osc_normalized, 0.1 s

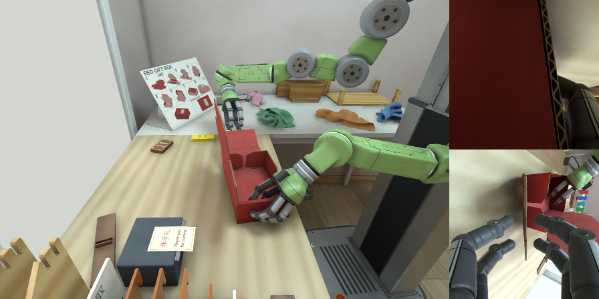R 534 -223 893, -6 82 -58, -4 57 82, 25, tips 18 -21 146, 18 21 147, -18 21 147, -18 -21 146. L 532 138 810, 71 6 -70, -9 100 0, 4, tips 18 12 144, 18 -9 142, -18 -8 145, -18 12 144. Base. Camera 662 552 1258, -9 -85 -51, -99 12 -1

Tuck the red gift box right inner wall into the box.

[0.002, -0.035, -0.032, 0.005, 0.002, 0.012, 0.60, 0.000, 0.000, 0.000, 0.000, 0.000, 0.000, 0.000, 0.000, 0.000, 0.000, 0.000, 0.000, 0.000, 0.000, 0.000, 0.000, 0.000, 0.000, 1.00, 0.000, 0.000, 0.000, 0.000, 0.000, 0.000, 0.000, 0.000, 0.000, 0.000, 0.000, 0.000, 0.000, 0.000, 0.000]
